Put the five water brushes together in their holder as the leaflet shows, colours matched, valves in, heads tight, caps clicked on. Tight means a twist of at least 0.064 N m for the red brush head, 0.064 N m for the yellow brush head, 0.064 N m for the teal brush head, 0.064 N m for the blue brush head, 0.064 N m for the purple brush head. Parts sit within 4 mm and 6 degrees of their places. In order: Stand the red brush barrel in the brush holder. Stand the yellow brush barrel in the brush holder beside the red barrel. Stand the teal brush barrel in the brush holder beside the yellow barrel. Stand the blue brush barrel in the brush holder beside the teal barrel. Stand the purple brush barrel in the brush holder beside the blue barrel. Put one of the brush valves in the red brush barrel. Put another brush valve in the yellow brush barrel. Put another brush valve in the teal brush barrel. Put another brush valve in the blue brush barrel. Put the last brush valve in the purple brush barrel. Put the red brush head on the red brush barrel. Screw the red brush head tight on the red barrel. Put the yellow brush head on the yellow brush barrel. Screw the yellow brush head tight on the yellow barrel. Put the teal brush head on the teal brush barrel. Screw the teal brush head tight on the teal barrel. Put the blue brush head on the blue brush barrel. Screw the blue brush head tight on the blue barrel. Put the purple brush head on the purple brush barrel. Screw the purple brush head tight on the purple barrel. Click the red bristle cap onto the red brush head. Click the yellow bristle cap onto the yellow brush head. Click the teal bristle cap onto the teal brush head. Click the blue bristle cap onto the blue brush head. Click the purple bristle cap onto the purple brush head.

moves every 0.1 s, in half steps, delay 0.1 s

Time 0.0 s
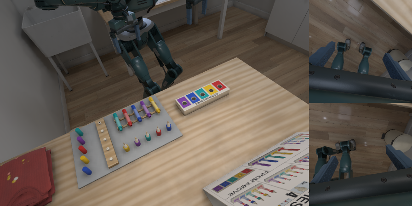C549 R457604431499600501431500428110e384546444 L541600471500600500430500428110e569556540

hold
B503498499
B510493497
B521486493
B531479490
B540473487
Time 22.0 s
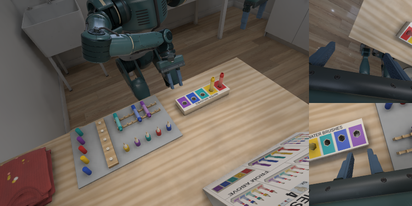C549 R502640389515590458408497461031e440564367 L596600443500600500422500437110e598562516

R400514455541498518500
R400512455541500516500
R400510455541498516500
R399510453539498518500
R399510453539498520500
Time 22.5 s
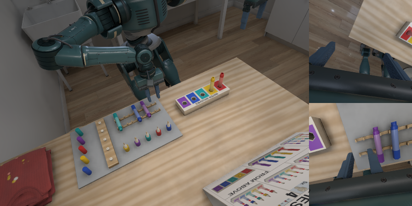C549 R476643377501600495409498459031e404567371 L596600443500600500422500437110e598563516

R397510453541498520500
R398510455541496518500e451510525
R400508455541496518500e471506516
R402506455539498518500e488506507
R406508457537498518500
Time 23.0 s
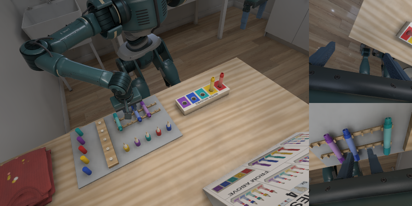C549 R449645365485594531410500457031e392570377 L596600443500600500422500437110e598563516

R428514468529498515500
R455516478518498509500
R477510489
hold
hold
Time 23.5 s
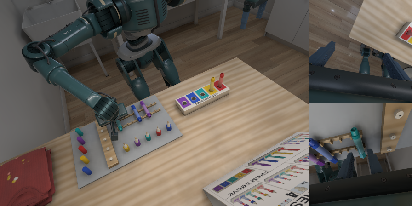C549 R438647360478587545410500456031e393571376 L596600443500600500422500437110e598563516

hold
R500518500500498502500
R500534500500498502492
R500540500
R500534500
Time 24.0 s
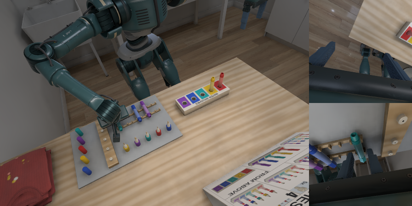C549 R438653360477586545411499455024e395573375 L596600443500600500422500437110e598563516

R500520500
hold
hold
R502500500500500498485
hold
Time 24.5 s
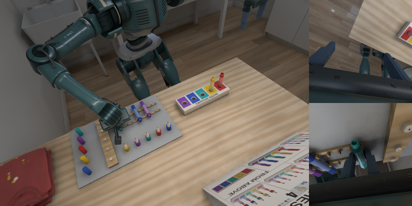C549 R438655360477586545411500455016e396573374 L596600443500600500422500437110e598563516

hold
hold
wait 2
R498476500
R504452502498500500500
R532442508486500495500
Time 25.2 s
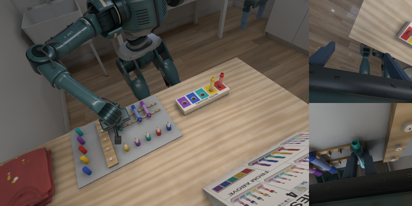C549 R438652360478587545410500455015e394572375 L596600443500600500422500437110e598563516

R565446517473500489500
R587460522463502484500
R601476525459502482500
R605486527457502480500
R607486527457502480500
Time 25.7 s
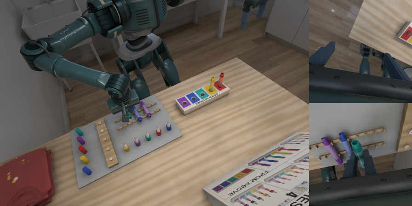C549 R458642365489598518410497456015e395569375 L596600443500600500422500437110e598563516

R607486527455502478500e551478477
R607486527455502478500
R607484527457502478500
R607484527457502480500
R606484527455502480500
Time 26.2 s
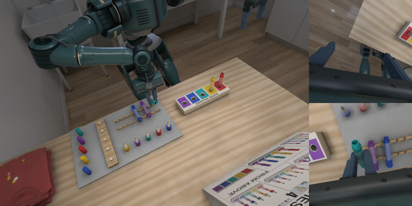C549 R486638372507597477409497459015e414564368 L596600443500600500422500437110e598563516

R606482527455502480500
R606480527455504480500e642490497
R606480529457504480500
R604480529457502480500
R604480529455502480500
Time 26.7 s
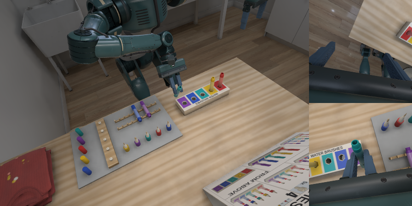C549 R514633379522578441408497462015e451563369 L596600443500600500422500437110e598563516

R602488529455502480500
R594498527459502482500
R563516519473500487500
R533526510486500493500
R510522501
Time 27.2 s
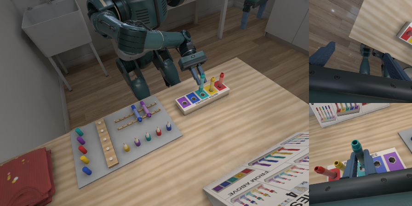C549 R536633386531550419407499464015e477569380 L596600443500600500422500437110e598563516

hold
hold
hold
R498512500500498500500
R498524502
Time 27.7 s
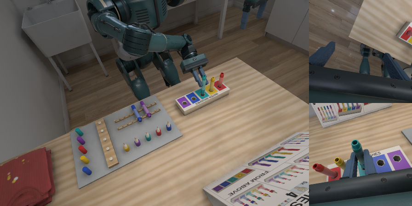C549 R537636386531549418407499464015e478571381 L596600443500600500422500437110e598563516

R498530502
R500530500
R500530500
R500524500
R498514500
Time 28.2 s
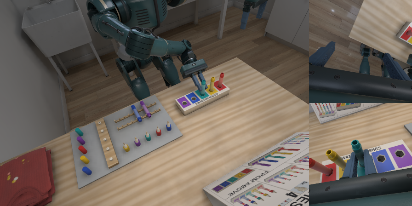C549 R537643386532549419407499463015e479575382 L596600443500600500422500437110e598563516

hold
hold
R500502500502500502516
R500500500
hold
R498494504
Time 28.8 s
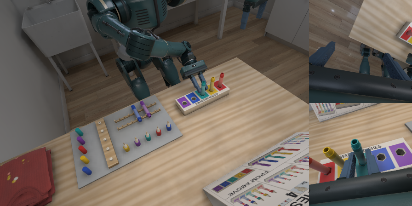C549 R537643386532549419407499463031e479575382 L596600443500600500422500437110e598563516

R491484522
R480474541502500500500e515470513
R450474543516500507500e492456496
R421480528533500514500
R404494501547498522500
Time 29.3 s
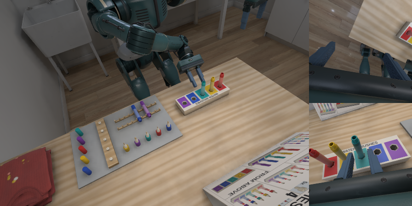C549 R529639394530556423407498463031e476568380 L596601443500600500422500437110e598563516

R399508477553498523500e354480427
R400514465555498525500e331496437
R400516461557498525500e328496459
R402514463557498525500
R402512463557498523500
